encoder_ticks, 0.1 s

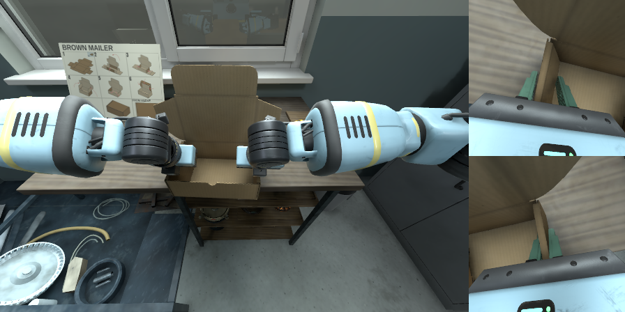R joints 133 24 -100 111 60 -82 94, 564 -64 788, 53 -2 -85, -5 -100 0, 9. L joints 140 39 -108 119 62 -71 85, 567 150 793, 53 -2 -85, -3 -100 0, 38. Torso joints 246. Base. Head 0 45. Camera 243 -1 1148, 71 0 -71, 0 -100 0
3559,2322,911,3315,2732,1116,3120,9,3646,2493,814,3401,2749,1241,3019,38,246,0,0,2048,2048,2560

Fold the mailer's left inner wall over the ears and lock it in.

3557,2324,910,3318,2728,1121,3120,0,3641,2512,810,3404,2744,1245,3006,36,246,0,0,2048,2047,2560
